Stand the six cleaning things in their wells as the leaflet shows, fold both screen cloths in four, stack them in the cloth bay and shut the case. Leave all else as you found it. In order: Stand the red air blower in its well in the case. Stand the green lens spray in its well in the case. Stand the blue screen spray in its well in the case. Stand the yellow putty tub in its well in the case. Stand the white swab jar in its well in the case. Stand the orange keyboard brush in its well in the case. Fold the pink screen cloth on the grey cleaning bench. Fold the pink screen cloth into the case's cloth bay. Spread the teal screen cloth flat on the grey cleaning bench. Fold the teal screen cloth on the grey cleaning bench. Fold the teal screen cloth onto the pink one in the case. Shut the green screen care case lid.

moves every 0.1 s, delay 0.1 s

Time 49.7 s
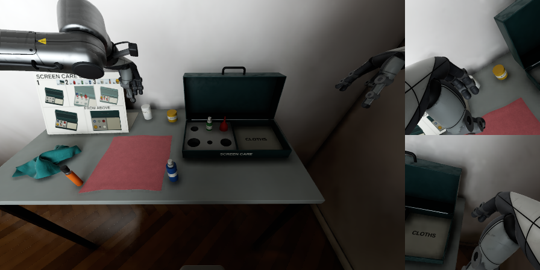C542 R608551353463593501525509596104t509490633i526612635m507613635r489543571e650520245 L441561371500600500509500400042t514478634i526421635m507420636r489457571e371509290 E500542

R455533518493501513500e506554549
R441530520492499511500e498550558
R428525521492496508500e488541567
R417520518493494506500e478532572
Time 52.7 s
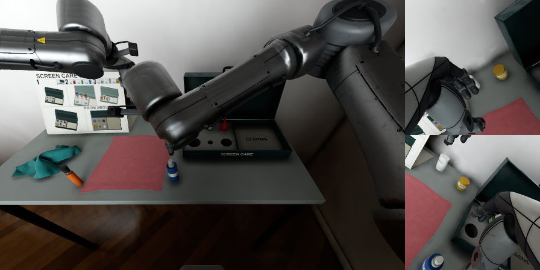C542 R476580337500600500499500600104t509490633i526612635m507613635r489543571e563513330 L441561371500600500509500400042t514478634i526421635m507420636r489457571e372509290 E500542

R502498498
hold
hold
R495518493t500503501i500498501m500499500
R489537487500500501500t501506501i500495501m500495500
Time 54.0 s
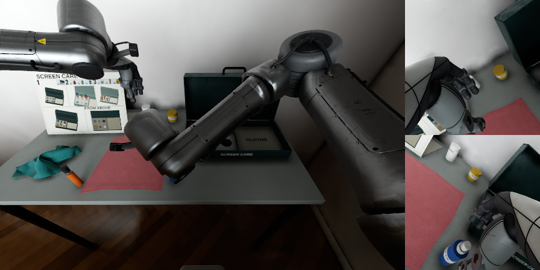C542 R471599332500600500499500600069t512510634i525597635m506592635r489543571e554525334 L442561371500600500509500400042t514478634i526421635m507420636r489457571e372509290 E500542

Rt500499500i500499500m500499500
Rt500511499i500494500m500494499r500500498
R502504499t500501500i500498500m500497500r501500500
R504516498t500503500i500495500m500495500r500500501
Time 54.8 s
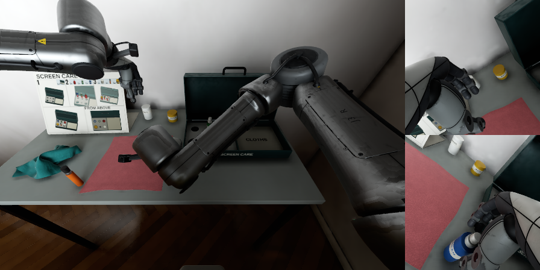C542 R472610332500600500499500600051t513517634i525585635m506583635r489543571e553532335 L441561371500600500509500400042t514478634i526421635m507420636r489457571e372509290 E500542

Rt501504500i500495500m500496500
R501499499t501504500i500495500m501496500
Rt501504500i500495500m501496500
Rt501504500i500495500m500496500
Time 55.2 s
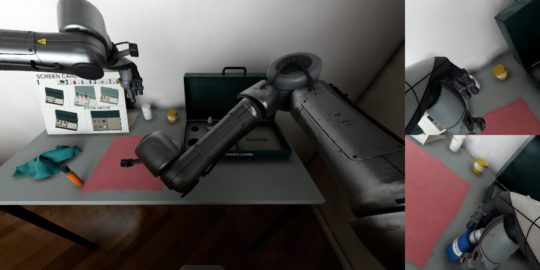C542 R472612332500600500499500600041t514521634i525579635m507578635r489543571e553535335 L441561371500600500509500400042t514478634i526421635m507420636r489457571e372509290 E500542

R501499499t501504500i500495500m500495500
Rt501504500i500495500m500496500
Rt500499500i500495500m500499500
Rt500499500i500494500m500501500
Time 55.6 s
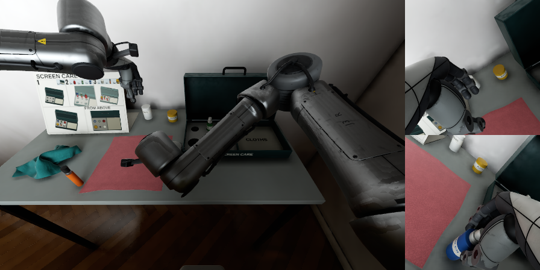C542 R472612331500600500499500600033t514524634i525573636m507574635r489543571e553535335 L441561371500600500509500400042t514478634i526421635m507420636r489457571e372509290 E500542

Rt500505499i500498499m500498499
Rt501513498i500498499m500495499r500500497
Rt501512498m500496499
Rt501508498i499497499r500500497
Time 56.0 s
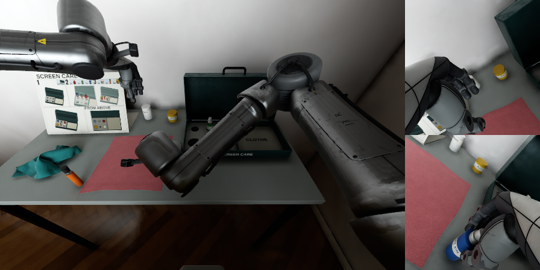C542 R472612331500600500499500600031t514526634i526572635m507573635r489543570e553535335 L441561371500600500509500400042t514478634i526421635m507420636r489457571e372509290 E500542

Rt501508499i499496499m500496499r500500497
Rt501510498i499495498m499495498r500500497
Rt501510498i499495499r500500497
Rt501511498i499494499m500494498r500501497
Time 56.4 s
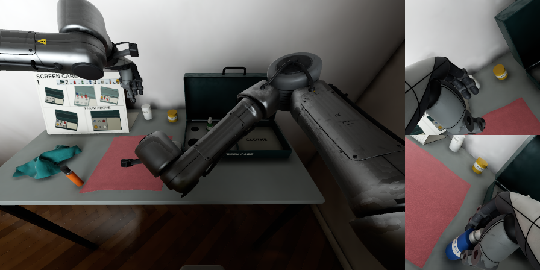C542 R472612331500600500499500600031t514526634i526572635m507573635r489543566e553535335 L441561371500600500509500400042t514478634i526421635m507420636r489457571e372509290 E500542

Rt501511498r500501497
Rt501512498r500501497
Rt501512498
Rt501512497r500501498
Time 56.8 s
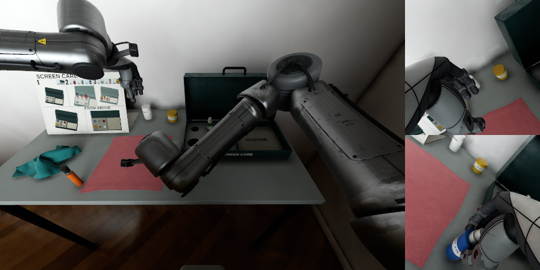C542 R472612331500600500499500600030t514526634i525572636m507573635r489545562e553535335 L441561371500600500509500400042t514478634i526421635m507420636r489457571e372509290 E500542

Rt501513497
R501494501500499500500t501513497i499494498m500494498r500502499
R502483504t501513497i499493498e506486498
R503472512500498500500t501513497m499493498
R505467525500496500500t501514497
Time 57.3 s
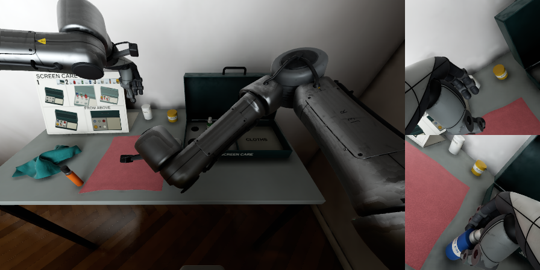C542 R473608333500600500498500600030t515526634i526572635m507573635r489547560e554532335 L441561371500600500509500400042t514478634i526421635m507420636r489457571e372509289 E500542

R507467537500495500500t501515497
R508469544500494500500t501515497m500493498
R509472546500495500500t501515497e524488496
R510477547501496501500t501514497e520491496
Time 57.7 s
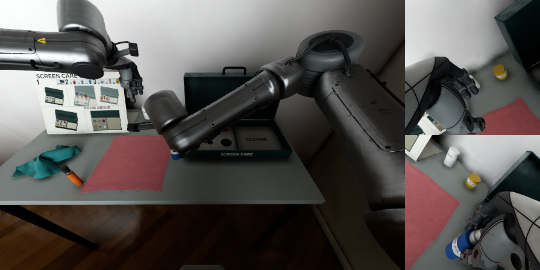C542 R475595349500600499490501599030t515526634i526572635m506573635r489547560e563525333 L441561371500600500509500400042t514478634i526421635m507420636r489457571e372509290 E500542

R512484547501498501500t501514496e517498498
R516493548t501514496e513506500
R518501549501503500500t500514496e510509501
R520508549501505500500t500514497e506512502
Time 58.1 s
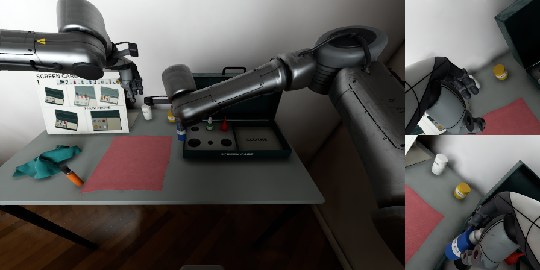C542 R480590369500600499488501599030t515526634i526572635m507573635r489547560e571523332 L441561371500600500509500400042t514478634i526421635m507420636r489457571e372509290 E500542

R520511547501506501500t500514497e504515503
R520512546501506501500t500514497e501517504
R518513540501505500500t500514497e498516504
R514513530501504500500t500514497e498514503
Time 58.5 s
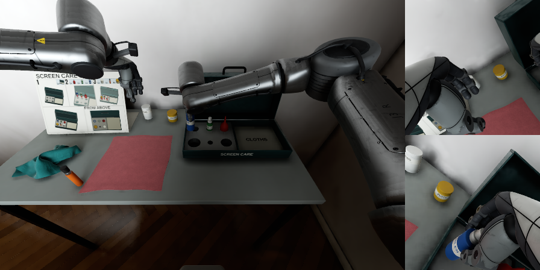C542 R487594389500600499495501600030t515526634i525572635m507573635r489547560e573527333 L441561371500600500509500400042t514478634i526421635m507420636r489457571e372509289 E500542

R509511518t500514497
R504506507t500514497
Rt500514497
Rt500514497
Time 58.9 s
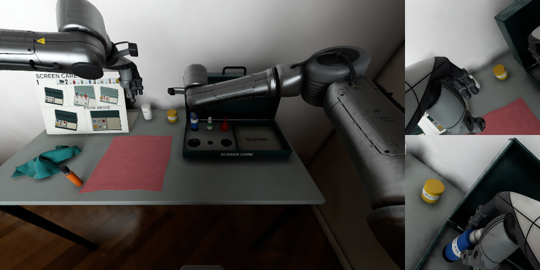C542 R490598396500600500498500600030t515526634i525572635m507573635r489547560e572531334 L441561371500600500509500400042t514478634i526421635m507420636r489457571e372509289 E500542

Rt500514497
Rt500514497
Rt500514497
R501501499t500514497
R501503499t500514497
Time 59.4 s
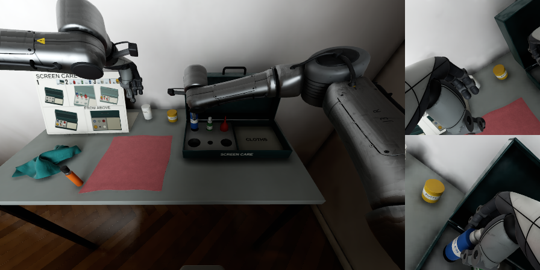C542 R490598396500600500498500600030t515526634i525572635m507573635r489547560e572531334 L441561371500600500509500400042t514478634i526421635m507420636r489457571e372509289 E500542

R502505499t500514497
R502507499t500514497
R502509499t500514497
R501511499t499514497
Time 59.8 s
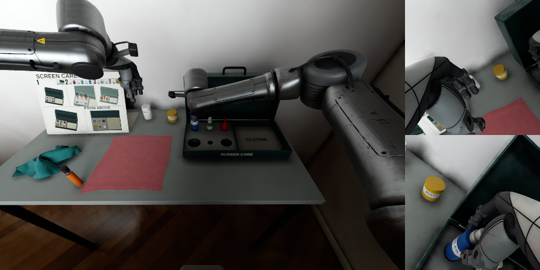C542 R490601396500600500498500600030t515526634i525572635m507573635r489547560e572533334 L441561371500600500509500400042t514478634i526421635m507420636r489457571e372509289 E500542

R501512499t499514497
R501512499t499514497
R502510499t499514497
R502508499t499514497
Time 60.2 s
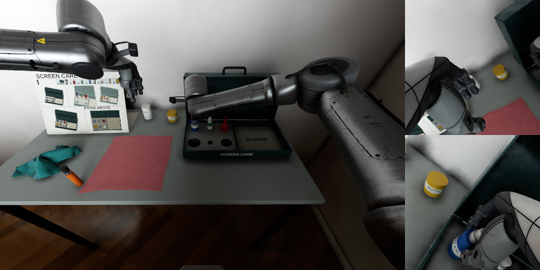C542 R490607396500600500498500600030t515526634i525572635m507572635r489547560e572537335 L441561371500600500509500400042t514478634i526421635m507420636r489457571e372509289 E500542

Rt499514497m500492497
R501501499t499514497
Rt499514497
Rt499514497
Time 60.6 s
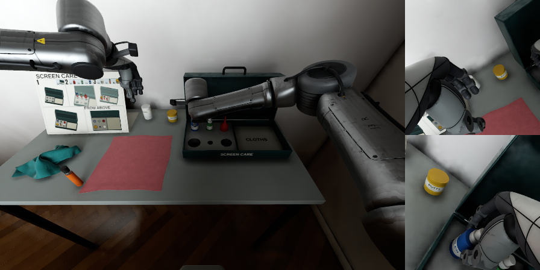C542 R490609396500600500498500600030t515526634i525572635m507572635r489547560e572538335 L441561371500600500509500400042t514478634i526421635m507420636r489457571e372509289 E500542

Rt499512498i499494499m500494498 L501500500t500501500i499499500m500499500
Rt500504499i500498499m500498499 L503506508t499504500i499495500m500496500
Rt500500499i500501500m500501500 L506515518500501500500t499507500i500492500m500492500
Rt500499500 L509524529t498510500i500490500m500490500
Ri500501500m500501500 L511529537500501500500t498511500i500489500m500489500
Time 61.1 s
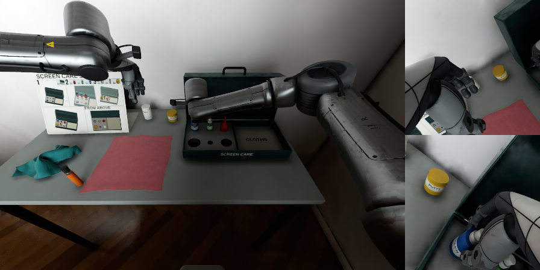C542 R490609396500600500498500600032t514525634i526572635m507573635r489547560e572539335 L442564375500600500509500400050t513482634i525416635m507416636r489457571e374511293 E500542

R501498499t500499500i500501500m500501500 L512532540500502500500t498511500i500489500m500490500
R501496499t500498500i500503500m500503500 L512533540501502500500t499509500i500491500m500491500e522521532
R501487498t499495500i500508500m500507500r500499503e498491499 L512533540e523520530
R502475498t499494500i500509500m500508500r500499505 L511532540501501500500e525523530
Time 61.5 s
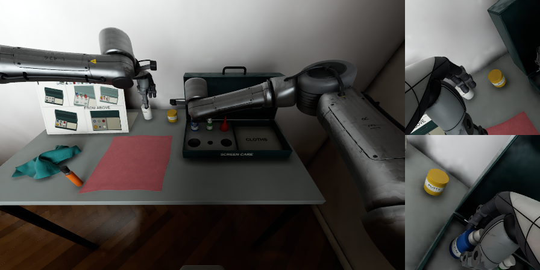C542 R490608396500600500498500600036t514523634i526574635m507575635r489547560e572538335 L446577390500600499507499400076t511495634i526403635m507403636r489457571e381518304 E500542

R509464495t499497500r500499506 L512532540501502500500e526526529
R517459490500501500500r500499506 L512533540502502500500e528526528
R527460485500502500500r500499505 L512533541502502500500e531526527
R534465482r500498504 L512532541
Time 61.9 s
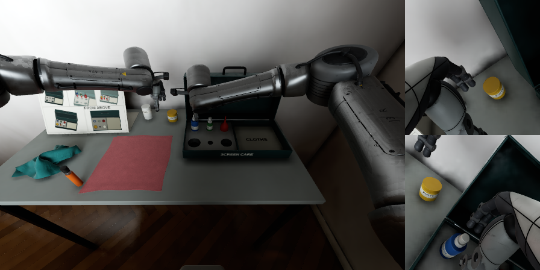C542 R493596395500600500499500600049t513518634i526583635m507583635r489545567e576529333 L450591408500600498504498400081t511498634i526401635m507400636r489457571e391527316 E500542

R539470480499502500500 L511532539501501500500
R540471480499502500500 L511532537502501500500
R539472479499502500500 L508529527502501500500
R539472479499502499500e533482479 L505524516
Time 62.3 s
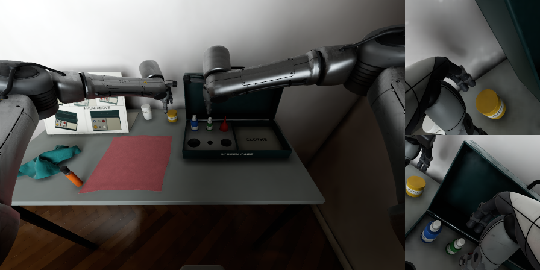C542 R508583387499600501502499600049t513518634i526583635m507583635r489543571e591521326 L454605424500600498502498400081t511498634i526401635m507400636r489457571e404538326 E500542

R539472478499502499500e532482477 L501513507
R539472478500502499500e532484475 L500504501
R539472479500502500500e532487474
R539473479499502500500e530488473
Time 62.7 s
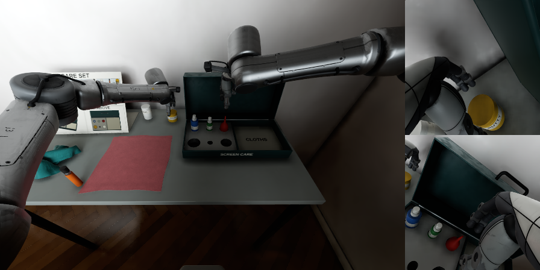C542 R524572379499600501504499600049t513518634i526583635m507583635r489543571e606513316 L455612429500600499502499400081t511498634i526401635m507400636r489457571e409543328 E500542

R534476482499502500500
R527481486499502499500
R515489492
R505495496
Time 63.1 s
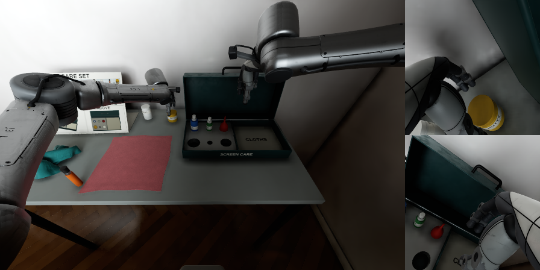C542 R538562373499600501507499600049t513518634i526583635m507583635r489543571e617509306 L455612429500600500502500400081t511498634i526401635m507400636r489457571e408543328 E500542

hold
hold
hold
hold
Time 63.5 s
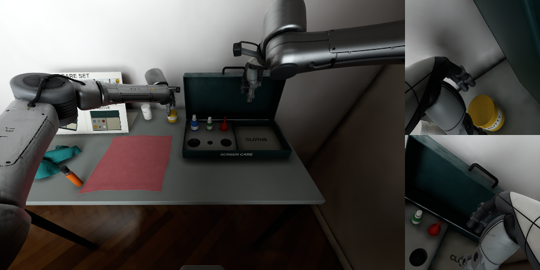C542 R539561372500600500508500600049t513518634i526583635m507583635r489543571e618508305 L455612429500600500502500400081t511498634i526401635m507400636r489457571e409543328 E500542

hold
R499499499 L500498499
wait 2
L500499498
hold
L500505498i500503500m500503500
L500517497t500498500i500505500m500505500
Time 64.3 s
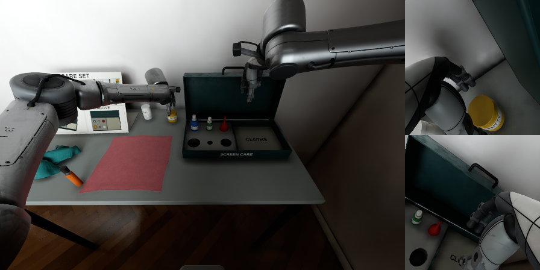C542 R539561372500600500508500600049t513518634i526583635m507583635r489543571e618508305 L455612429500600500502500400081t511498634i526401635m507400636r489457571e409543328 E500542

L500521497i500505500e506512503
L500513498i500505500m500505500
Lt500498500i500505500m500505500
L501499498i500505500m500505500
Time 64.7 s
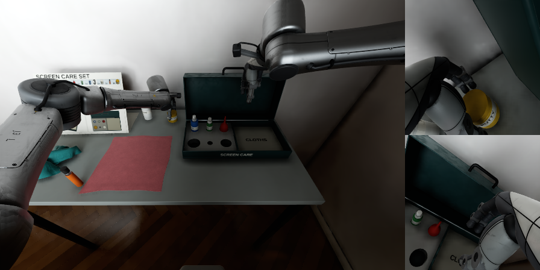C542 R539562372500600500508500600049t513518634i526583635m507583635r489543571e618508305 L456619429500600500502500400073t511496634i525407635m507406636r489457571e409547328 E500542

Lt500498500i500505500m500505500
Lt500498500i500505500m500505500
Li500505500m500505500
Lt500498500i500505500m500506500
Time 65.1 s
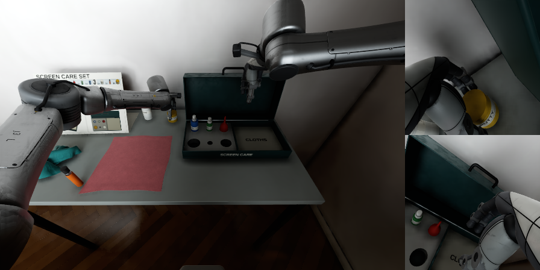C542 R539561372500600500508500600049t513518634i526583635m507583635r489543571e618509305 L456619429500600500502500400064t511494634i525414635m507413636r489457571e409547329 E500542

Lt500497500i500505500m500506500
Li500505500m500506500
Lt501497500i500505500m500506500
Lt501497500i500505500m500506500
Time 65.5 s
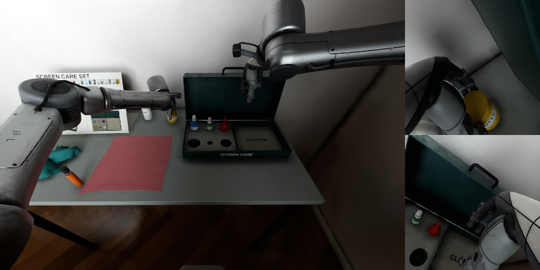C542 R539561372500600500508500600049t513518634i526583635m507583635r489543571e618509305 L456619429500600500502500400055t512491634i525420635m507420636r489457571e409547329 E500542

Lt501496500i500505500m500506500
Lt500501499i500502500m500501499
Lt500495499i500502499m500503498
Lt501488499i500503499m500505498r500500497
Lt501483499i499505499m500507498
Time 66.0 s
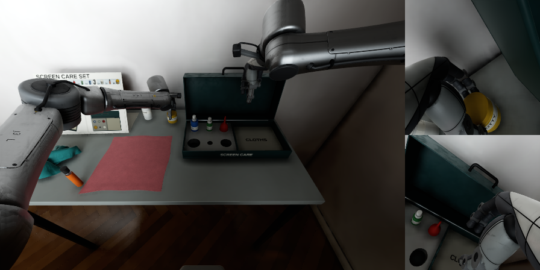C542 R539561372500600500508500600049t513518634i526583635m507583635r489543571e618509305 L456619429500600500502500400051t512491634i526424635m507424635r489457571e409547329 E500542

Lt501485499i499506499r500500497
Lt501483499i499509499m500510498r500500497
Lt501484499r500500497
Lt501484499r500499497
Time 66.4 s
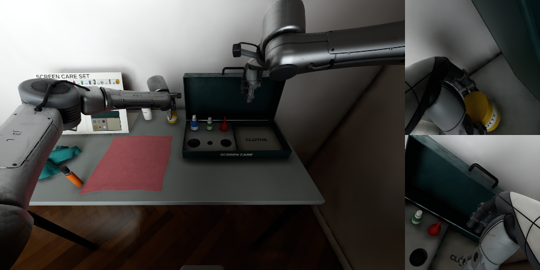C542 R539561372500600500508500600049t513518634i526583635m507583635r489543571e618508305 L456619429500600500502500400049t512489634i526424635m507424635r489457567e409547329 E500542

L500493498t501483499r500499497
L500481498t501483499r500499497
L503470491t501483499r500499497
L508467475500497500500t501483499i499507498
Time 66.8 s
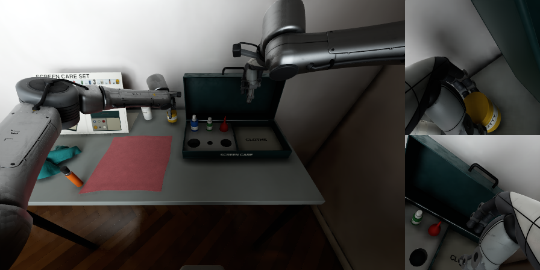C542 R539562372500600500508500600049t513518634i526583635m507583635r489543571e618508305 L456616429500600500502500400049t512490634i526425636m507425636r489456563e409545328 E500542

L513471461500495500500t501483499r500499498
L517478453499495500500t501483498r500498499e486480491
L519484450499495500500t501483498e489482492
L520487449499494500500t501483498e492484493
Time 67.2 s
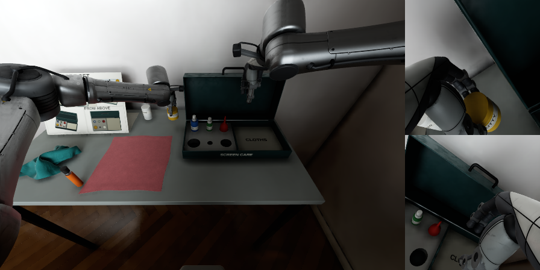C542 R539561372500600500508500600049t513518634i526583635m507583635r489543571e618508305 L461604416500600501507501400049t512490634i526425635m507425636r489454560e402536325 E500542

L520488449499494500500t501483499e495487495
L521490449499495500500t501483499e499489497
L524492451t501483499e504491500
L528497453498501500500t501483499
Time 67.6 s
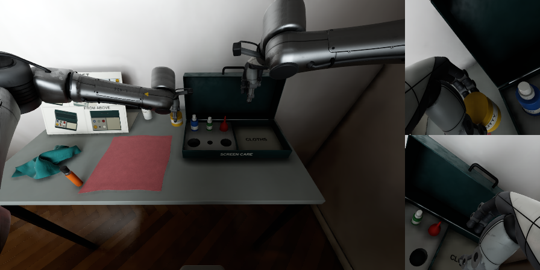C542 R539561372500600500508500600049t513518634i526583635m507583635r489543571e618508305 L470599395500600501515501401049t512490634i526425635m507425636r489453560e398530321 E500542

L533503456498505500500t501483499
L537508460499508500500t502483499
L534512467499509500500t502483499
L526514476499508500500t502483499e515507508
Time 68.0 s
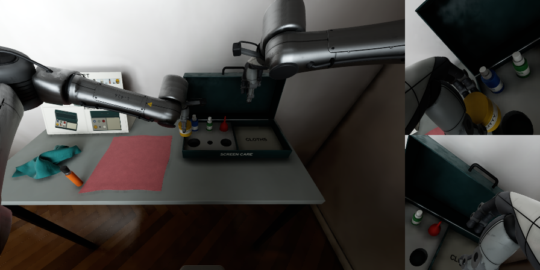C542 R539561372500600500508500600049t513518634i526583635m507583635r489543571e618508305 L483600378500600501510501400049t512490634i526425635m507425636r489453560e402529323 E500542

L516512485499505500500
hold
hold
L499499499
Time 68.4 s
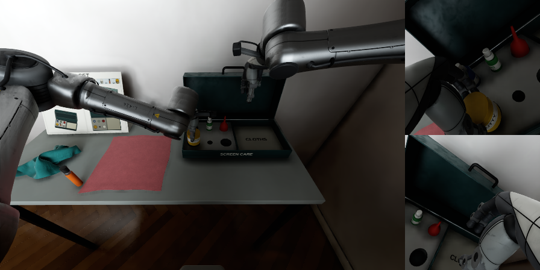C542 R539561372500600500508500600049t513518634i526583635m507583635r489543571e618508305 L490605371500600500502500400049t512490634i526425635m507425636r489453560e406531326 E500542

hold
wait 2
L499500500
hold
hold
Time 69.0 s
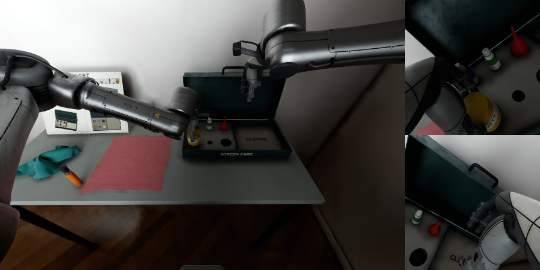C542 R539561372500600500508500600049t513518634i526583635m507583635r489543571e618508305 L490605371500600500502500400049t512490634i526425635m507425636r489453560e406531326 E500542

hold
L499500500
L499502502
L499505503
L499507504
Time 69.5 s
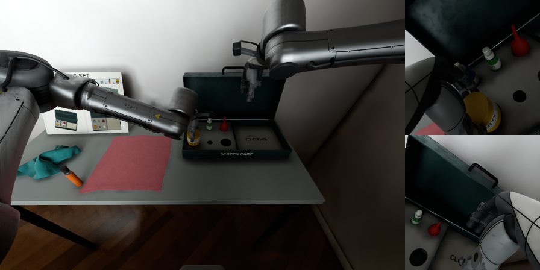C542 R539561372500600500508500600049t513518634i526583635m507583635r489543571e618508305 L490606372500600500502500400049t512490634i526425635m507425636r489453560e406532326 E500542

L499509502
L499511500
L499513499
L499513499
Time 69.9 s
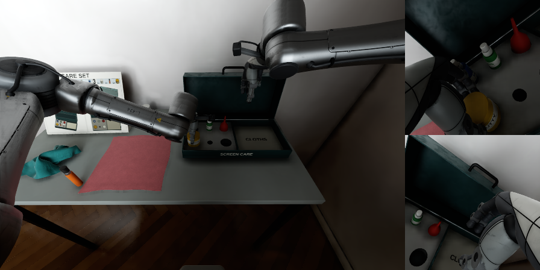C542 R539561372500600500508500600049t513518634i526583635m507583635r489543571e618508305 L490610373500600500502500400049t512490634i526425635m507425636r489453560e406535326 E500542

L500511499
L500508499
hold
L499501499
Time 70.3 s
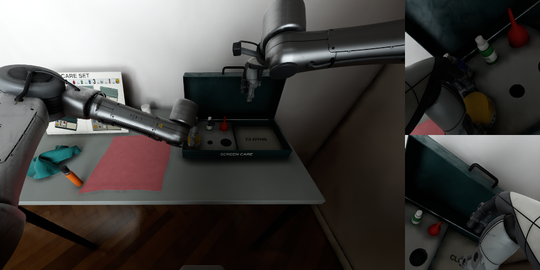C542 R539561372500600500508500600049t513518634i526583635m507583635r489543571e618508305 L490615373500600500502500400049t512490634i526425635m507425636r489453560e406539327 E500542

hold
hold
R522500499 L499499498t502487499i499505499m499507498
R544500499 L500499496t501496500i500502500m500502499
